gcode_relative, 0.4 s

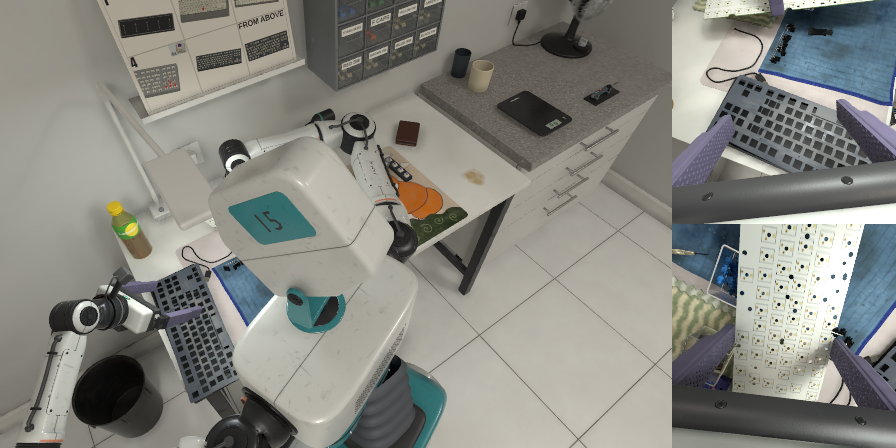R 449 -205 91, 0 0 -100, 0 100 0, 119. L 439 81 123, 6 -64 -76, -100 -8 0, 128. Base. Camera -165 268 1021, 36 -51 -78, -82 -57 -1

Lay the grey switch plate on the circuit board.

T1 G91 G1 X-3.3 Y11.0 Z-0.1 A0.0 B-0.1 C-4.3 S105.0
T2 G91 G1 X-3.8 Y6.7 Z-8.1 A0.0 B0.0 C-6.5 S107.1
